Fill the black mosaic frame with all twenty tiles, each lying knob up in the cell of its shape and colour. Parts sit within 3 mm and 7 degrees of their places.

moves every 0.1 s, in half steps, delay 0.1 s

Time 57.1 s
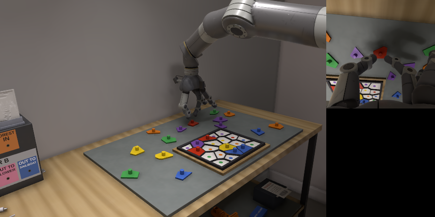C519 R529603541501600500574500568020t500477676i530625657m500520678r470621660e557501452

R500514500r500503497
R500524500r500505496
R500526500
R500522500t500504500m500496500r500504496
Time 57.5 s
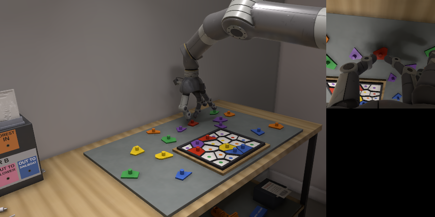C519 R529606541500600500574500568020t500477676i530625657m500520678r470620661e557503453

R502516499t500505500
Rt500505500m500496500
R500502500t500505500m500495500
Rt500505500
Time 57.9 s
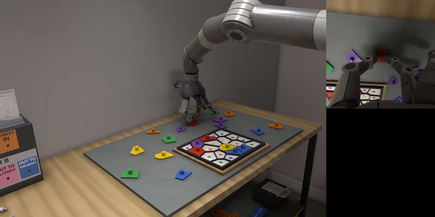C519 R529609541500600500574500568012t500481676i530625657m500517678r470620661e557505453

Rt500501499m500499499
Rt500502499i500496504m500496498r500502498
Ri500494505r500500499
Rt500503499i500493506m500494498r500499501
Ri500494505
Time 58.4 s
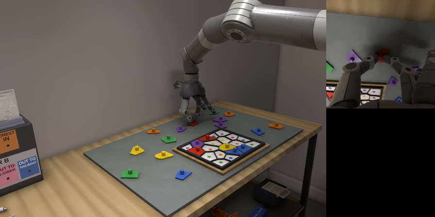C519 R529610541500600500574500568010t500483676i530620661m500516678r470617664e557505453

Ri500493505r500501499
hold
R500498500
R500494500i500497502r500498502e496502495
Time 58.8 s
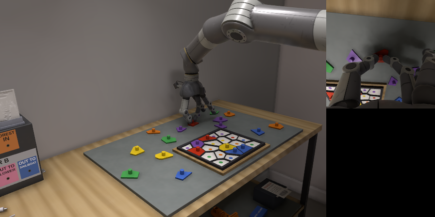C519 R529610541500600500574500568009t500483676i530613666m500515678r470617664e557505453

R502480499500498500500m500495499r500496503
R502466496500492500500
R508460488500478500500r500499500
R516464479500462500500r500499500
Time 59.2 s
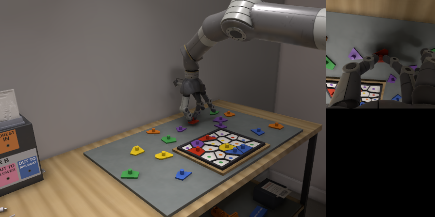C519 R529605541500600500572500570009t500483676i530611668m500515678r470614666e556502452

R523470468500442500500r500498501
R530478461500428500500
R534488457499418498500
R536494455499414498500e517442486
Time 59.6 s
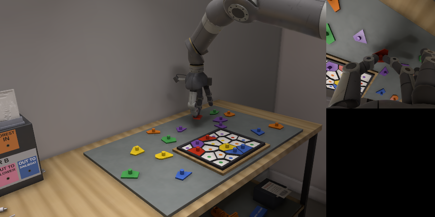C519 R535599533499600501530500595009t500483676i530610668m500515678r470612667e558485446

R536498455499414498500e520444486
R535500454499412498500e525444490
R535500454499412498500
R536500455499412498500
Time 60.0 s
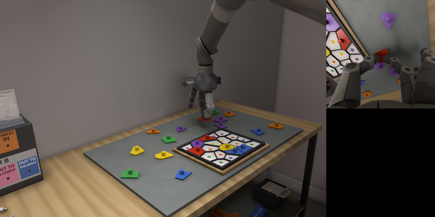C519 R543598523500600500463500593009t500483676i530610668m500515678r470611667e564472444

R536498455500414500500
R536498455500414500500
R538500454499412498500
R536500455499412498500
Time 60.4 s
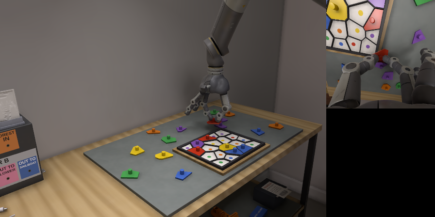C519 R551598513499600501413499549009t500483676i530610668m500515678r470611667e574460444

R536500455499414498500e541464500
R536500455499416498500e540468499
R532502456499418498500e540470501
R530504461500426500500e538474505
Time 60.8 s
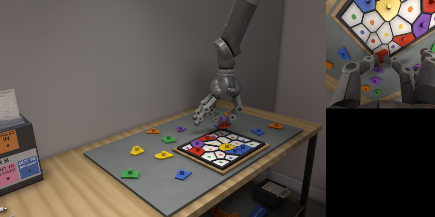C519 R558598504500600500400500492009t500483676i530610668m500515678r470611667e581454444

R525512470500442500500
R518518478499458498500
R510524487499476498500
R505526493500488500500
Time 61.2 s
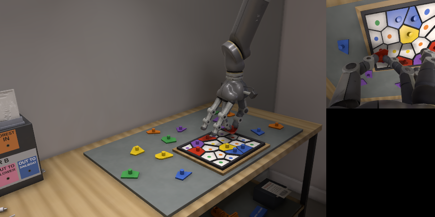C519 R563601497500600500415500448009t500483676i530610668m500515678r470611667e588450446

R503516497
R500504500
hold
R500500500
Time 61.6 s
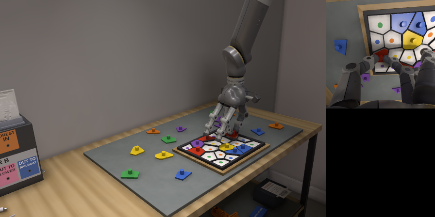C519 R564604496500600500418500443009t500483676i530610668m500515678r470611667e588452448

hold
R500504500
R498508501500502500500
R498510501
R500510500
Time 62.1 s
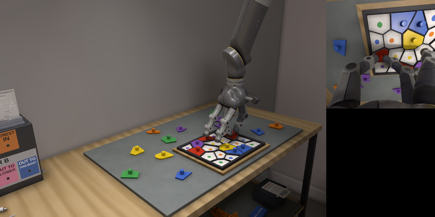C519 R563606496500600500417500444009t500483676i530610668m500515678r470611667e587453448

hold
R500502500
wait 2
Rt500502500m500497499
R500502500t500501500m500499500
Rt500498500m500502500
Rt500497500m500503500
Rt500495500m500504500
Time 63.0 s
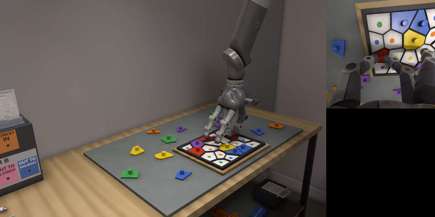C519 R563607496500600500417500444011t500482676i530610668m500516678r470611667e587454449

R500498500m500504500
R501486502t500495500
R501474507t500498500i500504497r500504497
R500470526i500509494r500508494
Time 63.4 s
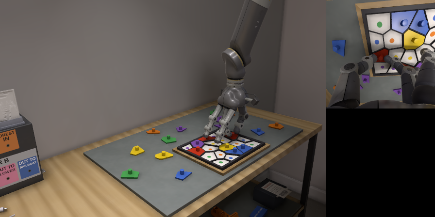C519 R563606496500600500417500444019t500478676i530610668m500520678r470611667e587453449

R498472545i500511492r500510492
R497480569i500509493r500509493
R499486585500498500500
R497492595i500503497r500503497
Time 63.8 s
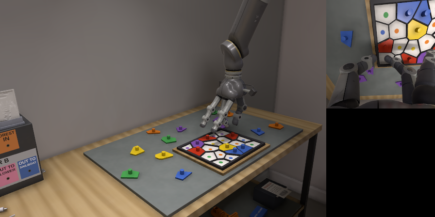C519 R563599508500600500417500444020t500477676i530622660m500521678r470622659e590454453

R498498599e495544545
R496502601500500500500i500502498r500501499
R495504599i500504496
R500508592
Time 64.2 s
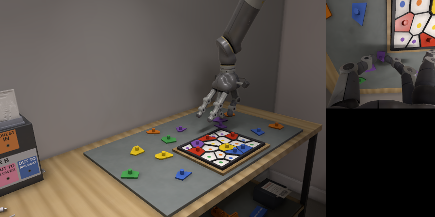C519 R562599530500600499418500443020t500477676i530622660m500521678r470624657e589465463

R500514580
R498518561
R497520541
R498512520
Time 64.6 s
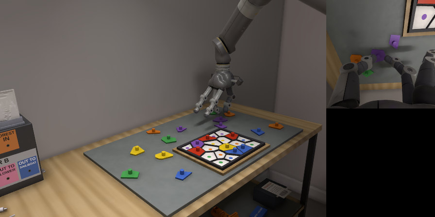C519 R562602546500600499417500444020t500477676i530622660m500521678r470624657e589477471

hold
hold
hold
R500514500500498500500
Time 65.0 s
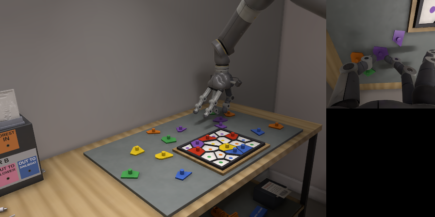C519 R562603548500600500417500444020t500477676i530622660m500521678r470624657e590477472

R502526499
R502528499
R500522500t500504500i500503497m500495500
R500514500t500505500m500494500
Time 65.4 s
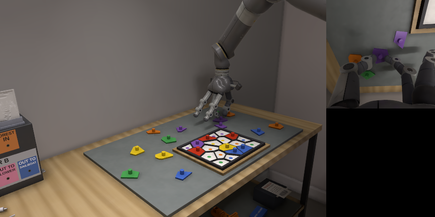C519 R562608548500600500418500443020t500477676i530622660m500521678r470624657e589480473

Rt500505500m500494500
R500502500t500505500m500494500
Rt500502500m500497500
Rt500503499i500502498m500495498r500498502
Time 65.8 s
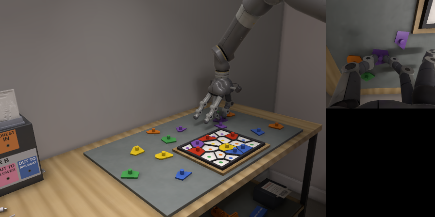C519 R562609548500600500418500443010t500482676i530621660m500515679r470624657e589481473

Ri500499500m500495497r500495504
Rt500504498i500498501m500493497r500494505
Ri500499501r500493505
Rt500504499i500501499r500494504
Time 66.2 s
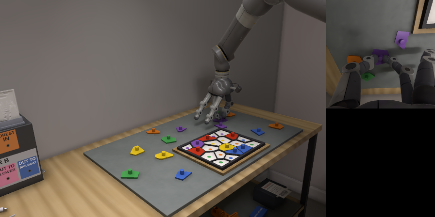C519 R562610548500600500418500443009t500482676i530615665m500515678r470619661e589481473

Rr500495504
hold
R499500498i500498502r500497502
R499496498i500496503r500496503
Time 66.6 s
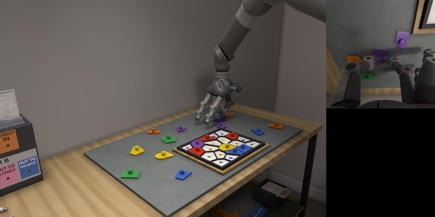C519 R562610548500600500418500443009t500482676i530617664m500515678r470614665e589481473

R499480498500502500500
R499464496500506500500i500499500
R497458484500520500500i500499500m500494498
R497462471500536500500i500498501
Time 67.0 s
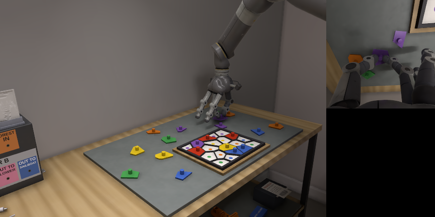C519 R562604547500600500416500446009t500482676i530613666m500515678r470611668e589476471

R493472457500554500500e473462457
R489480445500568500500
R488488438499576498500
R490494436499580498500
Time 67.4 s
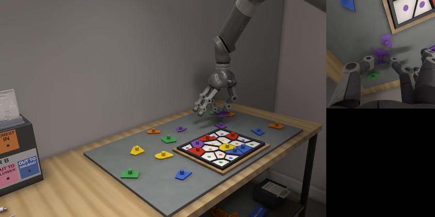C519 R560599536500600501401500488009t500482676i530611667m500515678r470610668e583468460

R488500435499582498500
R488500435500580500500
R487500433500580500500e462484443
R488500435499580498500e461490442
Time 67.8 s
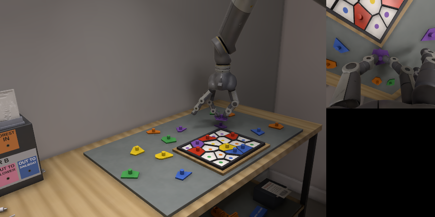C519 R558598524500600500409500542009t500482676i530611667m500515678r470610668e577464452

R488502438499576498500e465492444
R489504445500568500500e470496450
R493510457500556500500e474502462
R495518468498540501500e478508476
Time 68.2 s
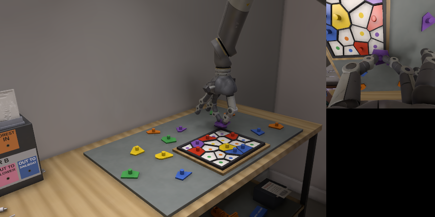C519 R555599509500600500452500588009t500482676i530611667m500515678r470610668e568462437

R496526483498524501500e484512493
R498526491499510498500
R500516497499504498500
hold
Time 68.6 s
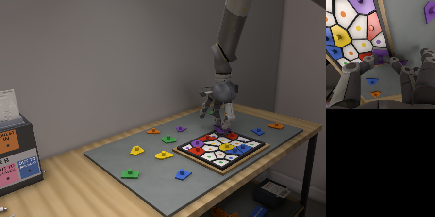C519 R555604505501600500467501594009t500482676i530611667m500515678r470610668e565465437

R500500500501500502500
hold
hold
R500504500
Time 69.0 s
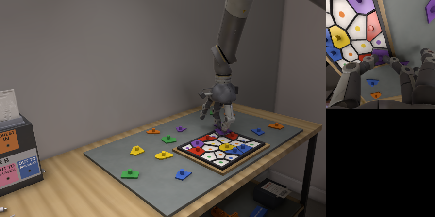C519 R555604505500600500467500595009t500482676i530611667m500515678r470610668e565465437

R499508498
R497510500
R498510501
R500506500
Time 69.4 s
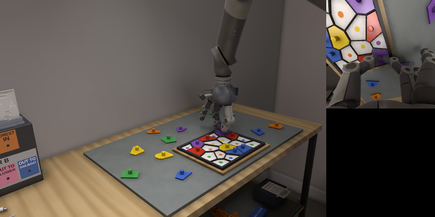C519 R554606505500600500467500595009t500482676i530611667m500515678r470610668e565466438

hold
hold
R500502500t500503499m500495499
Rt500501500m500498500
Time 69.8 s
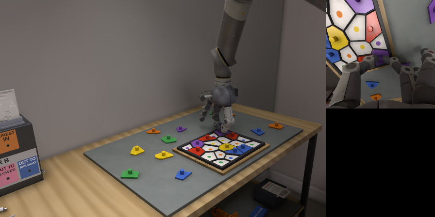C519 R554607505500600500467500595009t500482676i530611667m500515678r470610668e565466438

Rt500499500m500501500
Rt500497500m500502500
Rt500496500m500504500
R500498500t500495500m500505500
R501486502500498500500t500495500i500507495m500505499r500507495
R502476509500494500500t500497500i500510493r500510492
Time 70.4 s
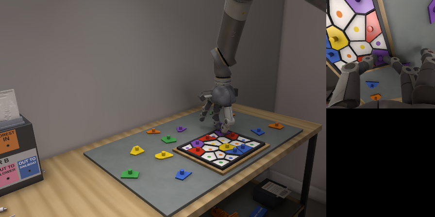C519 R554606505500600500467500594018t500478676i530611667m500519679r470611668e565465437

R505472529500480500500t500499500i500510492m500501500r500511492
R508476555500464500500t500501500i500507494r500508494
R515488586500444500500
R520500602500432500500i500503497r500502498
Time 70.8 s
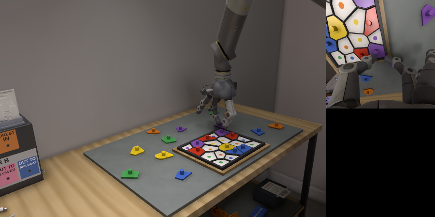C519 R555601512500600500453500588021t500476676i530621660m500521678r470623659e568464441

R517510584500444500500
R510516554500466500500
R503510523501484502500r500503497
hold
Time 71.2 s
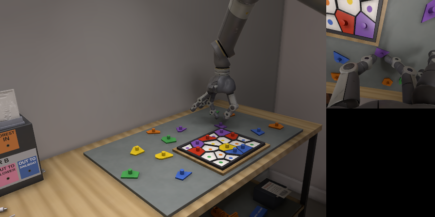C519 R559603529500600499422501562020t500477676i530624657m500521678r470622659e574471455

hold
hold
R500514500
R500528500
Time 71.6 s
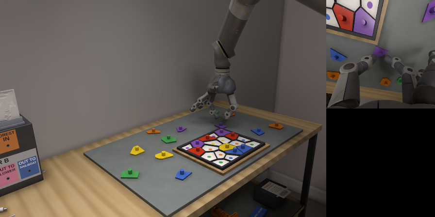C519 R559603530499600500420500561020t500477676i530624657m500521678r470622659e575471456

R500528500
R499522498t500505500m500495500r500502498
R499514498m500494500
Rt500505500m500494500
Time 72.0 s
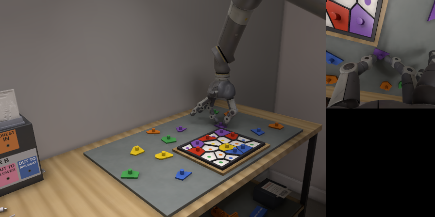C519 R559609530500600500421500561016t500479676i530624657m500519678r470622660e574474458

R500502500t500505500m500494500r500503497
Rt500501500m500498499
Rt500503499i500498502m500495498r500501499
Ri500496503r500499501
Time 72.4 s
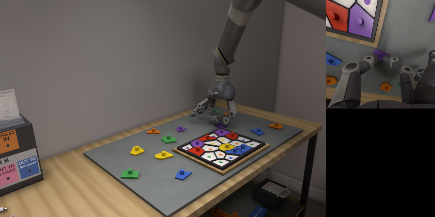C519 R559609530499600500421499561010t500482676i530624657m500516679r470621660e574474458

Rt500504499i500495504m500493498r500498501
Ri500495504r500498501
hold
Ri500496503r500494504
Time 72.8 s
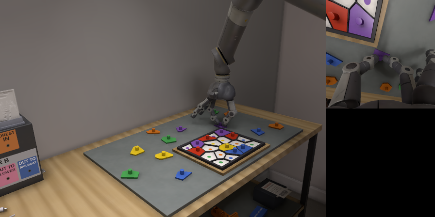C519 R559609530500600500421500561009t500483676i530619661m500515679r470618663e574474458

Ri500496503r500493505
R500500500
R500496500i500497503
R499480498i500497503
